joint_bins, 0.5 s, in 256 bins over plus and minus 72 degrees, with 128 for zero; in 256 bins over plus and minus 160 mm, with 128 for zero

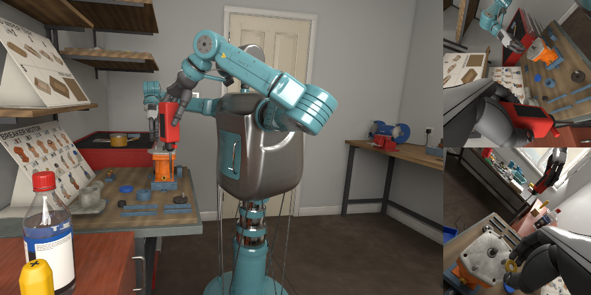R joints 103 48 -80 115 103 -64 -7, 429 -98 221, 0 0 -100, 25 97 0, 20, tips 15 29 124, 24 65 125, 7 64 125. L joints 109 69 -67 111 110 -77 -37, 459 270 324, 35 9 -93, -23 97 0, 36, tips 16 -20 125, 22 -72 126, 5 -72 126. Torso joints 295. Base. Camera 635 979 392, -42 -89 -19, -91 42 3

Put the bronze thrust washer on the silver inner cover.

126 123 125 128 122 132 133 16 128 128 128 128 128 128 128 128 128 128 128 128 128 128 128 128 57 128 128 128 128 128 128 128 128 128 129 128 128 128
